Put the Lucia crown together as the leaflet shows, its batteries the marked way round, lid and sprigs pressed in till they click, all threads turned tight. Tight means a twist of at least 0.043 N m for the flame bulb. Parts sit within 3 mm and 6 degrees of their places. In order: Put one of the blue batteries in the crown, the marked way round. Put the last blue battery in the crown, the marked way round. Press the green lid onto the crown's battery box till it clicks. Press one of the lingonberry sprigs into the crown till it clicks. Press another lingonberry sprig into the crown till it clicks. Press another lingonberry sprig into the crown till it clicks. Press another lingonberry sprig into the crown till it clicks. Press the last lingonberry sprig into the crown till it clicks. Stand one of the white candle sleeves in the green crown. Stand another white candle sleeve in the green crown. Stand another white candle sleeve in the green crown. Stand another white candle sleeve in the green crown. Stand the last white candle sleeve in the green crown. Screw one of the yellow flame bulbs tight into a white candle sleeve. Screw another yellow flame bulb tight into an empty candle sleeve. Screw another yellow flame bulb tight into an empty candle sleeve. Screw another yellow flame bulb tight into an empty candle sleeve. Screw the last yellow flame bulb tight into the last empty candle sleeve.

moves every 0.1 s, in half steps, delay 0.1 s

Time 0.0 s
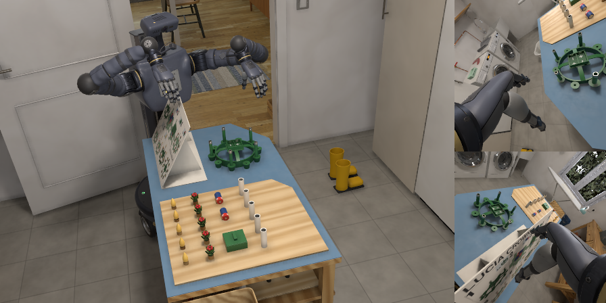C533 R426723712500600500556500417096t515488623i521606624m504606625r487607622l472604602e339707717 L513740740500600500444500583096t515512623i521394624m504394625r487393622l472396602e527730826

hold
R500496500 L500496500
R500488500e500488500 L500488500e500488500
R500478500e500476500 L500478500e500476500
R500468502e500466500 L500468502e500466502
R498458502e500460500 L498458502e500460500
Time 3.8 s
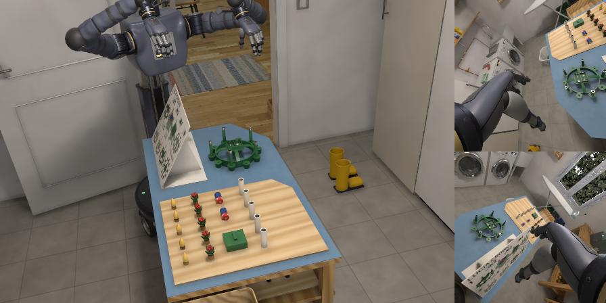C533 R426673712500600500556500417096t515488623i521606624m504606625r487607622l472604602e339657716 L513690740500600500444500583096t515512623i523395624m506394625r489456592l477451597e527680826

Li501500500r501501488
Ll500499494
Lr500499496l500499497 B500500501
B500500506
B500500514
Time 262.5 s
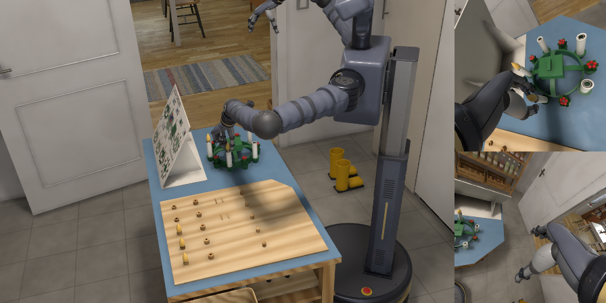C533 R530673750500600500407500536096t515488623i521606624m504606625r487607622l472604602e604657796 L485763662513598488570483431027t515474625i524432626m507433625r490459566l478461559e521693577

L496498499495390487500
L495498497497388484500
L499500494499386484500e479506543
L501500494502386483500
L503500493507386484500e488506529
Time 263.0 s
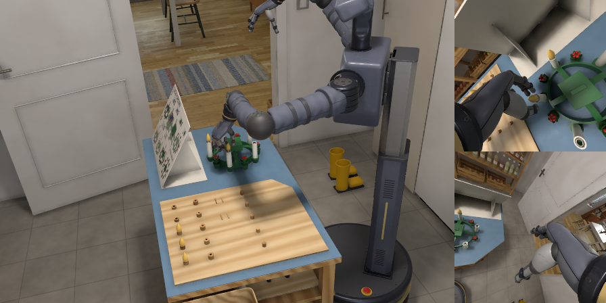C533 R530673750500600500407500536096t515488623i521606624m504606625r487607622l472604602e604657796 L485762662529595512589469532027t515474625i524432626m507433625r490459566l478461559e515698588

L505502493510386488500e491498523
L505500495510394490500
L503498497507418494500
L502498498505446497500
L502500498503474497500
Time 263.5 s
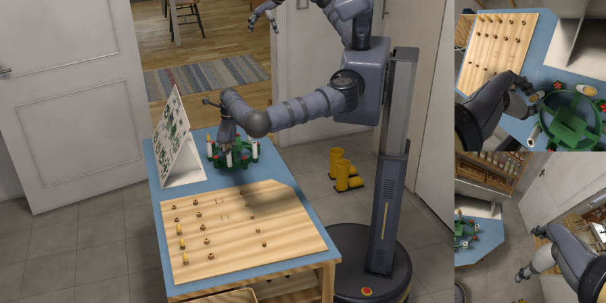C533 R530674750500600500407500536096t515488623i521606624m504606625r487607622l472604602e604657796 L485762662513591540528458586027t515474625i524432626m507433625r490459566l478461559e514699591

hold
hold
Lt500499500i500502500
L500500502t500494500i500506500m500505500
Li500506500
Lt500495500i500507500m500505500
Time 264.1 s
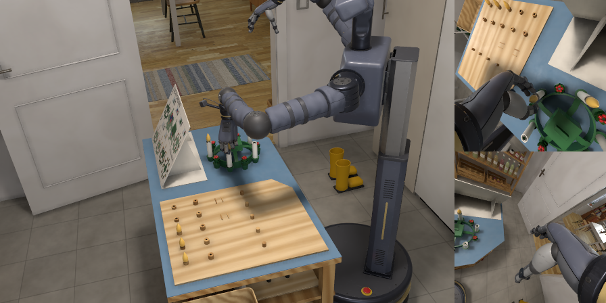C533 R530673750500600500407500536096t515488623i521606624m504606625r487607622l472604602e604657796 L485762662511590542521456587021t515471625i524436626m507435625r490459566l478461559e514699591

Lt500495500i500507500m500505500
Lt500500499i499502499m500505500
Lt500498500i499503499m500501500
Lt501493498i499505498m500502499
Lt501487497i499508498m499503498r500500497l501500498
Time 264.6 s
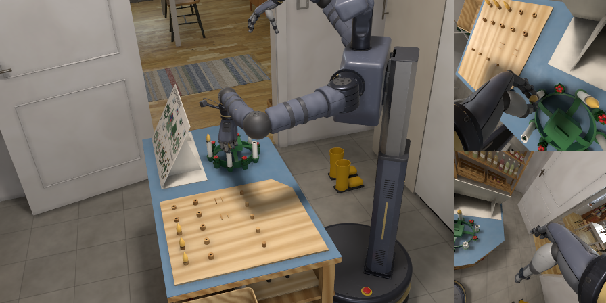C533 R530674750500600500407500536096t515488623i521606624m504606625r487607622l472604602e604657796 L485762662511590542521456587015t515469625i524440626m507439626r490459566l478461559e514699590

Lt501489497i499507498
Lm500504498l501499497
L500500500500514500500r500500497l501499497
L498500500500538500500
L496500501500566500500m500505498r500500497l500500498e504488489
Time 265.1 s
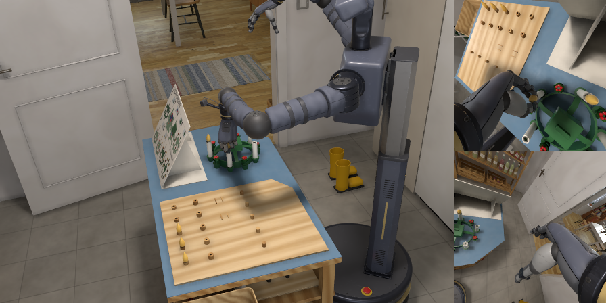C533 R530674750500600500407500536096t515488623i521606624m504606625r487607622l472604602e604657796 L485762662516590540533457584013t515468625i525441626m506439625r490459561l479460555e514699590

L495500503500592500500r500500497l500500498
L493500506500608500500
L495500507500612500500t501489497r500499497l500499498
L497500507502612500500t501487496i498507498m499506497l500499498e503492493
L500500508502612500500t501486496i498508498
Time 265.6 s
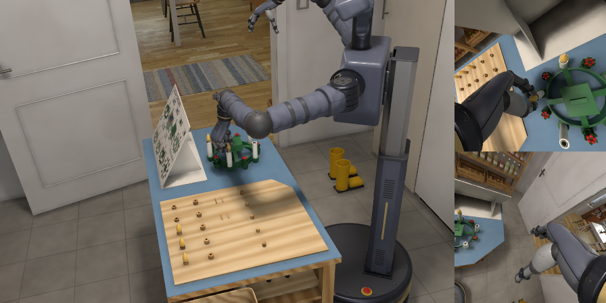C533 R530673750500600500407500536096t515488623i521606624m504606625r487607622l472604602e604657796 L484762663543590510587456520013t515468625i524441626m506439625r491459558l479459552e515697588

L502500508500612502500r499499499l500499499
L504500507500612500500r499499499l500499499
L503500505500612500500e498498502
L505500505502612500500
L507500505500612500500
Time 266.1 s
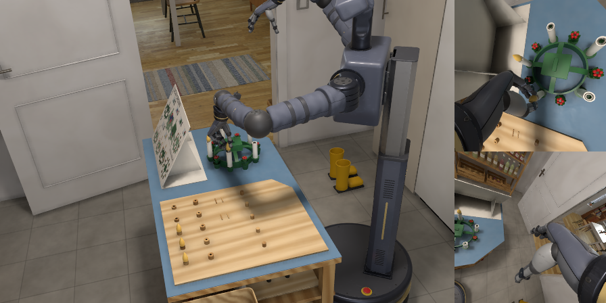C533 R530674750500600500407500536096t515488623i521606624m504606625r487607622l472604602e604657796 L484762663529590468561457434013t515468625i524441626m506439625r490458556l478458551e515697589

L507500503500614500500
L508500500500614498500e495500513
L508500500500612498500e495498513
L510500498500612500500e495500513
L507500496500612500500t500489496i499506497m501505498r500499499
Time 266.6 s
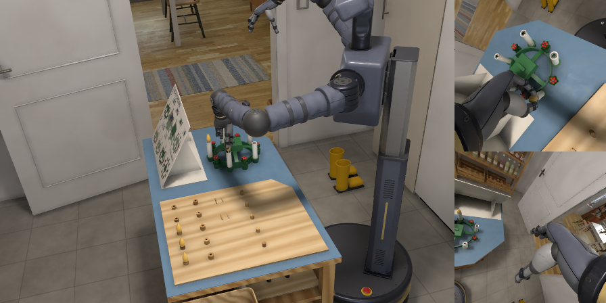C533 R530674750500600500407500536096t515488623i521606624m504606625r487607622l472604602e604657796 L485762663491590457481456412013t515468625i524441626m505439625r490458556l478458551e514698591

L507500496500612500500t500490497i499506498m501504499
L507500494500612500500
L505500493500614500500e495496513
L503500493498612500500t500489497m500504498
L501500494498598500500
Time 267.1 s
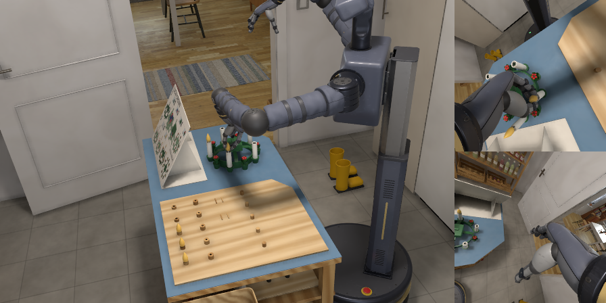C533 R530673750500600500407500536096t515488623i521606624m504606625r487607622l472604602e604657796 L485763663458590488414456473013t515468625i525441626m506439625r490457556l478458551e513699594

L501500496500576498500
L500500498500546500500t500494498i499503499m500502499
L500500500498518500500t500501500i500499500m500500501
Lt500502500i500498500m500498500
Lt500503500i500497500m500497500
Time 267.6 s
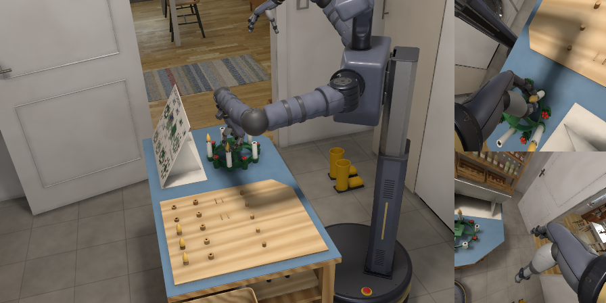C533 R530673750500600500407500536096t515488623i521606624m504606625r487607622l472604602e604657796 L485763663457590508411457517016t515470625i525440626m506439625r490457556l478458551e512699595

Lt500503500i500496500m500495500
Lt500505500i500491500m500494501r500501502l500501502
Lt500503500i499493500r500501504l500501503
Li499496500m500498500r500503505l501503504
Lr500501506l501502505
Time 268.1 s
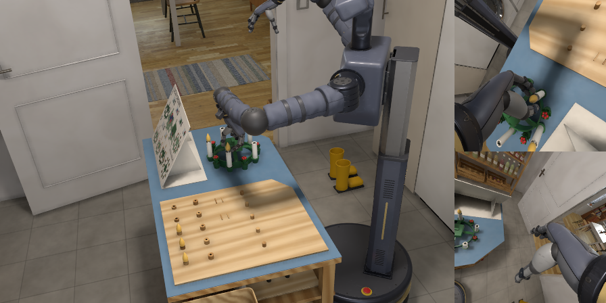C533 R530673750500600500407500536096t515488623i521606624m504606625r487607622l472604602e604657796 L485763663457590507411457516028t515474625i524431626m507432626r490458559l478459553e512699595

Li500501500l500500503
L500500500500482500500r500500504l500500503
L500500502500456500500e500498500
L499500504500426500500r500500502l500500502
L497500507500404502500
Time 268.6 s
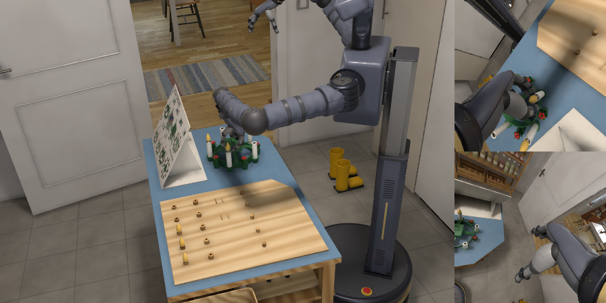C533 R530673750500600500407500536096t515488623i521606624m504606625r487607622l472604602e604657796 L485763663457590497410457496027t515475625i524432626m506432625r490460565l478461558e512699595

L497500507500392502500r500500501l501500501e504500489
L497498507500388502500l501500501
L495498505502388500500
L495500503502388500500e506496482
L494500501500388500500
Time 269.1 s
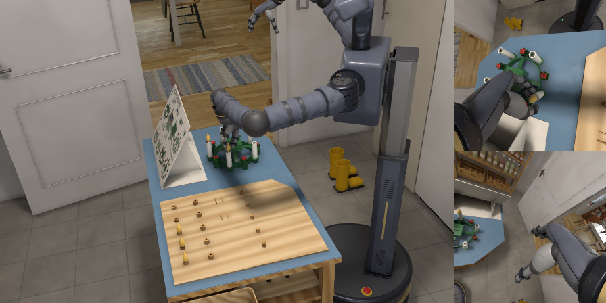C533 R530674750500600500407500536096t515488623i521606624m504606625r487607622l472604602e604657796 L485763663484590460465456417027t515475625i524432626m506432625r490460566l479461560e513699592

L494500501500388500500
L494500499500388500500e507496484
L493500497500388502500
L493500495500388502500e504490489
L495500495500386500500
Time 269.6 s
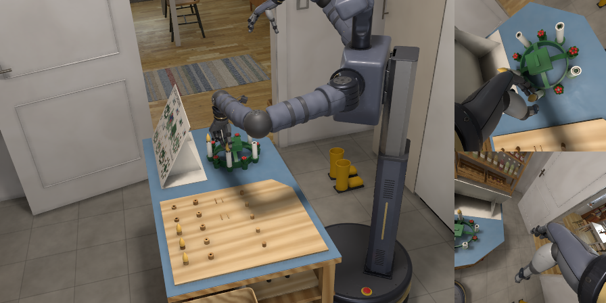C533 R530674750500600500407500536096t515488623i521606624m504606625r487607622l472604602e604657796 L485763663527590465555456429027t515475625i524432626m506432625r490460566l479461560e515697588

L495498495500386500500
L496500493500388500500
L498500492500388500500e500498500
L501498494500388500500e498494502
L503498493500388500500
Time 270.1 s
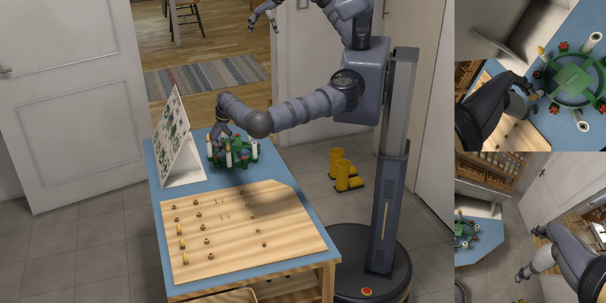C533 R530673750500600500407500536096t515488623i521606624m504606625r487607622l472604602e604657796 L485762662543590507589456513027t515475625i524432626m506432625r490460566l479461560e515697587

L503502493498388500500
L503502495498388500500
L505500497500388500500e495506513
L505500497500404500500
L503500497500432500500
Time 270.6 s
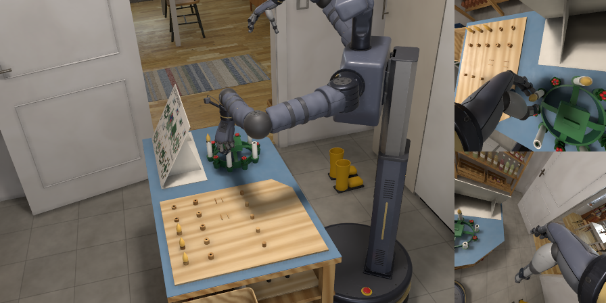C533 R530673750500600500407500536096t515488623i521606624m504606625r487607622l472604602e604657796 L485763662517590540536457582027t515475625i524432626m506432625r490460566l479461560e514699590

L502500500500462500500
hold
L500500500500498498500
hold
L502500500500500500500
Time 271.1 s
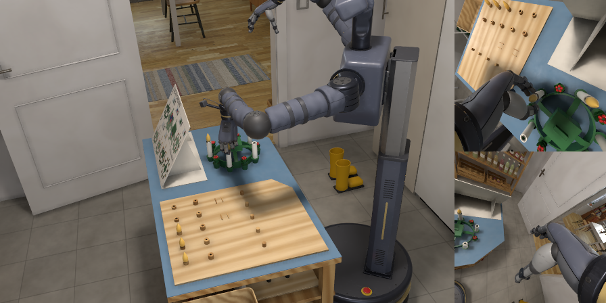C533 R530674750500600500407500536096t515488623i521606624m504606625r487607622l472604602e604657796 L485763662511590542522457588027t515475625i524432626m507432625r490460566l479461560e514699591

hold
Lt500498500i500503500m500501500
Lt500494500i500507500m500505500
Li500507499
Lt500495500i500508499m500505500
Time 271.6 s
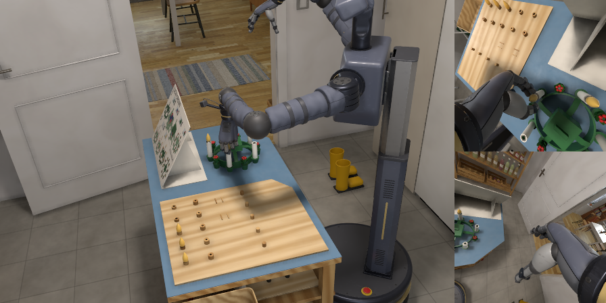C533 R530674750500600500407500536096t515488623i521606624m504606625r487607622l472604602e604657796 L485763662510590542522457588019t515470625i524437626m506436625r490460566l479461560e514699591

Lt500495500i500502499m500505500
L500498500t500495500m500505500
Lt500500499m500505500
Lt500496498i499504499m500502499
Lt501491497i499506499m499504498r500500498l500500498
Lt501489497i499506498m499504497r500500497
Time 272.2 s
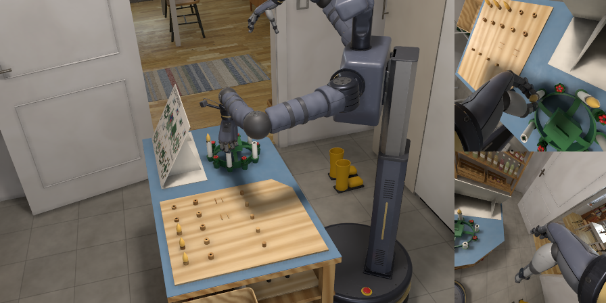C533 R530674750500600500407500536096t515488623i521606624m504606625r487607622l472604602e604657796 L485763662510590542522457588014t515468624i524439625m506440626r490460566l479461559e514699591

Li499506499l501500497
L500500500500514500500r500500497
L496500501500538500500r500500497l501499498e501492496
L495500503500566500500t501490497i499506498l500500498
L495500505502592500500t501489497r500500497l500500498
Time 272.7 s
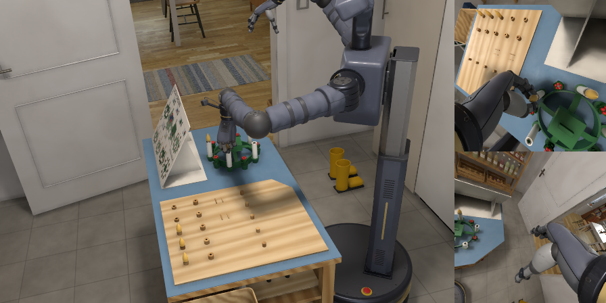C533 R530673750500600500407500536096t515488623i521606624m504606625r487607622l472604602e604657796 L484763662521590537545457578013t515468624i524439626m506441625r490460561l479460556e514698590

L495500507502608500500l500500498e504490489
L495500507500612500500t501488497i498506498m500504498r500499497l500499498
L497500507500612500500t501487496i498507497m500505498l500499498
L500500508500612500500t501487496r500499498l500499498
L502500508500614500500e500496500
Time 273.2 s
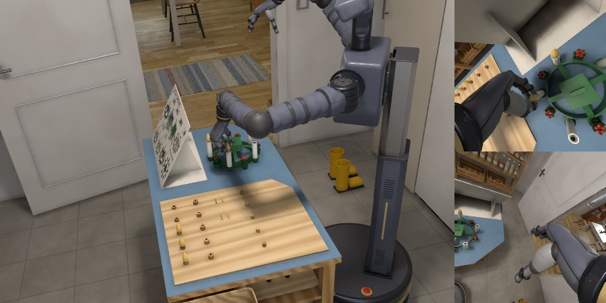C533 R530673750500600500407500536096t515488623i521606624m504606625r487607622l472604602e604657796 L484763663544590500590456502012t515467624i524439625m506441625r490459558l479459552e515697588

L504500507502614500500i499508498r499499499l500499499e500494500
L504500507502612500500r499499499l500499499e497500507
L506500507500612500500e497506507
L507500505500612500500e496502509
L509500502500612500500r500499499
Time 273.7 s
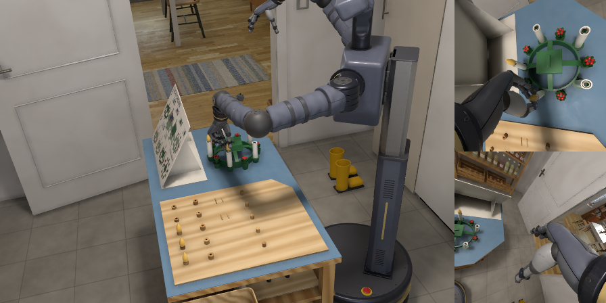C533 R530674750500600500407500536096t515488623i521606624m504606625r487607622l472604602e604657796 L484763663526590465553456428012t515467624i524439626m506441625r490458556l478458551e515697589

L509500502500612500500
L510500500500612498500
L510500498500612498500e494502518
L507500496500612500500e496500511
L507500494500614500500e495498513
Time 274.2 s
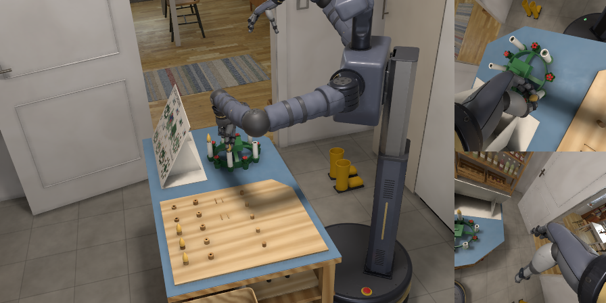C533 R530673750500600500407500536096t515488623i521606624m504606625r487607622l472604602e604657796 L485763663482590460463456418012t515467624i524439626m506440625r490457556l478458551e513698592

L507500492500614500500
L504500491500612500500
L502500491500612500500
L501500494498598500500e497494507
L499500494498574500500t500488496
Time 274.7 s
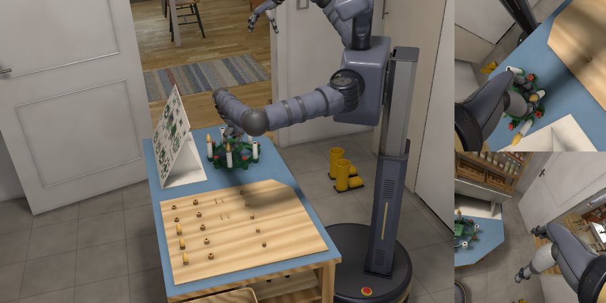C533 R530673750500600500407500536096t515488623i521606624m504606625r487607622l472604602e604657796 L485763663456590499410456498012t515467624i524439626m506441625r490457556l478458551e512698595

L499500496498544500500t500494498i499504499m500502499
L500500498500518500500t500501500i500499500m500499500
L500500500500504500500t500502500i500498500m500498500
Lt500503500i500497500m500497500
Lt500503500i500496500m500496500
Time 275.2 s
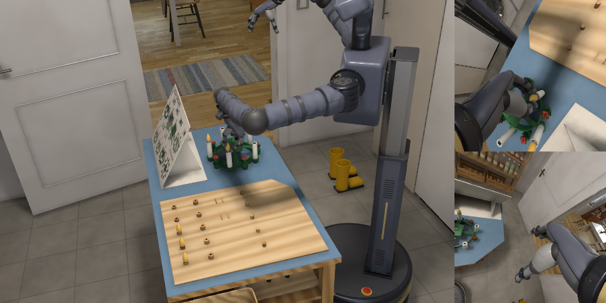C533 R530673750500600500407500536096t515488623i521606624m504606625r487607622l472604602e604657796 L485763663457590508411456516017t515469624i524437626m505439625r490457556l478458551e512698595

Lt500505500i500495500m500494500r500501502l500501502
Lr500501504
Li499498500r500503505l501502506
Lm501499501r500501506l500501503
Ll501503504
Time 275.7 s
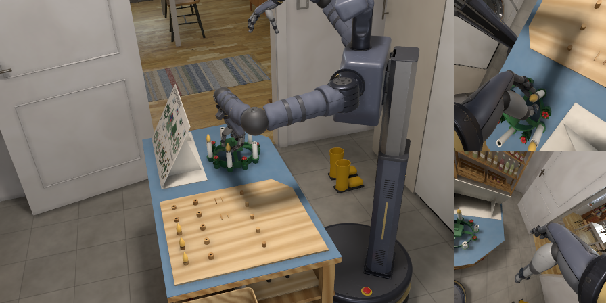C533 R530674750500600500407500536096t515488623i521606624m504606625r487607622l472604602e604657796 L485763663457590508411456516027t514474624i524432626m506433625r490460560l478460555e512698595

L500500502500482500500r500499503l501501503
L501500504500456500500r500500502
L499500504500428500500r500500502
L497500505500404500500l500500501e501498496
L497500507500390500500r500500501l500500501
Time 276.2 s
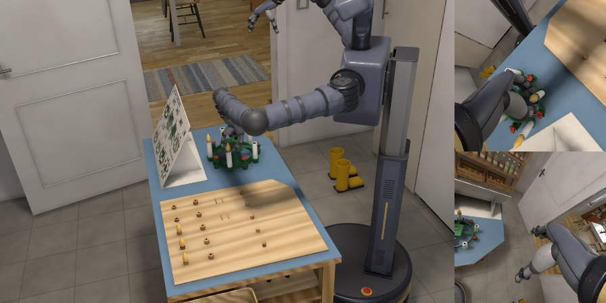C533 R530674750500600500407500536096t515488623i521606624m504606625r487607622l472604602e604657796 L485763663458590490412456480027t514474624i523432626m506433626r490460565l479461559e512699595

L497498507500388500500
L495500505500388500500
L493500504500388502500e506494482
L494500501500388502500e505490485
L494498499500388502500
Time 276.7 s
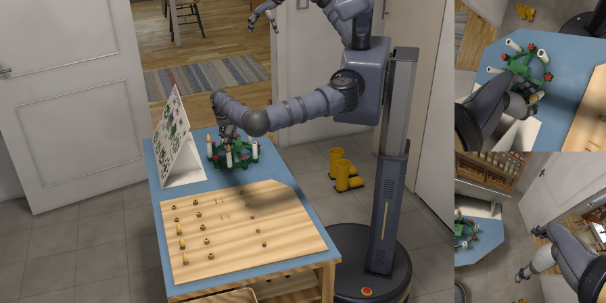C533 R530673750500600500407500536096t515488623i521606624m504606625r487607622l472604602e604657796 L485763663487590458474456414027t514474624i523432626m506433626r490460566l479461559e513699593

L493500497500388500500
L493500497502388500500e505492487
L495500497502388500500
L495498495500388502500
L497500495498388500500
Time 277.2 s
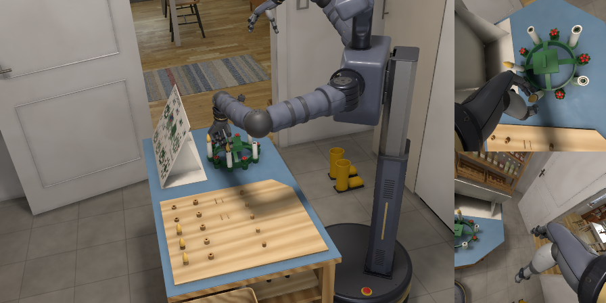C533 R530673750500600500407500536096t515488623i521606624m504606625r487607622l472604602e604657796 L485763663530590469562456435027t514474624i523432626m506433626r490460566l479461559e515697588

L497500495500386500500e501494496
L497500495500386500500
L498498492500388500500
L503498493500388500500
L505500493500388500500e497502507
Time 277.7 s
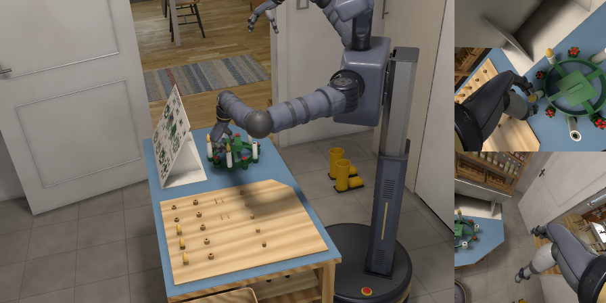C533 R530673750500600500407500536096t515488623i521606624m504606625r487607622l472604602e604657796 L485763662541590516584456532027t514474624i523432626m506433626r490460566l479461559e515697587

L505502495498388500500
L505500495498388500500
L503500497500406500500e495508513
L503500497500432500500
L502500500500460500500
